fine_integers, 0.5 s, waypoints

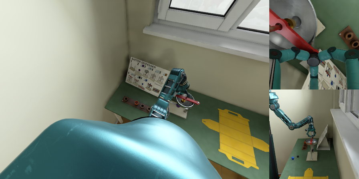R 563 -72 233, 0 0 -100, -35 94 0, 21, tips 0 -20 135, 16 9 136, -16 9 136. Base. Camera 90 34 875, 46 26 -85, 50 -87 0
56252,-7234,23314,-5542,30890,58,2120,0,-1975,13529,1578,911,13587,-1621,936,13569,0,0,0

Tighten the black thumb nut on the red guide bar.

56241,-7329,23420,1364,31397,-57,628,0,-1012,12938,-4,21,12401,-44,49,12381,-9,0,-3
